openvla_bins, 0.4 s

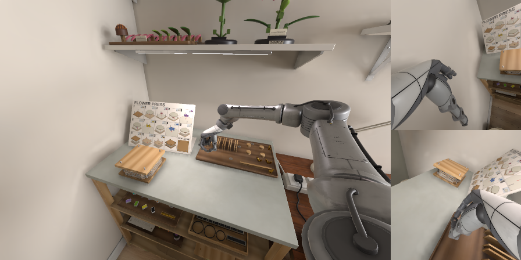R 69 113 754, -1 96 27, -97 -7 21, 3, tips 17 37 122, 18 65 124, 7 48 71, -11 46 63. L -516 18 317, 0 86 50, 45 45 -77, 104, tips 9 10 133, 25 -112 135, 6 -113 135, -11 -113 131. Base. Head -27 30. Camera 556, 0 -86 -51

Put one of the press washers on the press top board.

59 103 126 125 166 141 0 128 131 127 128 126 127 128 128 128 128 128 127 128 128 128 128 128 128 255 128 128 128 128 128 128 128 128 128 128 128 128 128 128 128 128 128
